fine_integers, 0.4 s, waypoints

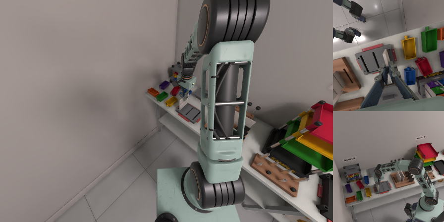R 545 -24 103, 8 -6 -100, 73 68 1, 6. Base. Camera -4 131 647, 63 -3 -78, -6 -100 0
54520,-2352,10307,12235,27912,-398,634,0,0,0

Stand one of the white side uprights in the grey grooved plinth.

55173,-2876,9205,12571,28658,-12,0,12,3,-3
